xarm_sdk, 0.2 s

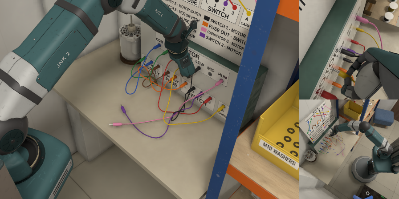R 678 -255 976, 65 31 -69, -41 -63 -67, 0, tips 16 34 107, 19 54 110, 7 45 63. Base. Camera -258 -393 1717, 69 19 -70, 27 -96 1
arm.set_servo_cartesian([677.9, -255.3, 975.5, -136.1, -16.3, -48.0])
arm.set_gripper_position(3)
arm.move_thumb(16.1, 34.4, 107.0)
arm.move_index(18.5, 54.4, 109.7)
arm.move_middle(6.6, 45.1, 62.5)
base.move(0.0, 0.0, 0.0)

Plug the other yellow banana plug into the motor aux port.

arm.set_servo_cartesian([678.5, -253.6, 974.2, -136.1, -16.2, -48.0])
arm.set_gripper_position(0)
arm.move_thumb(19.9, 54.9, 94.5)
arm.move_index(23.7, 34.4, 94.2)
arm.move_middle(6.6, 45.1, 62.6)
base.move(0.2, 0.0, 0.0)
